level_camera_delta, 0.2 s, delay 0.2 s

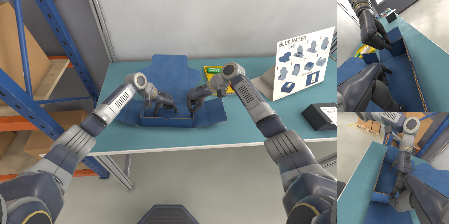R 113 544 436, -7 98 -20, -95 -1 30, 0, tips 13 42 123, 17 52 125, 7 45 63, -10 43 56, -22 41 51. L -11 594 459, 2 100 -8, -96 0 -27, 65, tips 16 8 123, 15 -100 125, 6 -44 74, -10 -40 66, -21 -39 60. Base. Head 0 52. Camera 1509, 0 79 62, 100 0 0

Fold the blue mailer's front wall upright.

R501509504500500499500t509532482i506469482m500500500r500500500l500500500 L497484498498500503474t499480502i500513501m500500501r500500499l500500500 B500500500
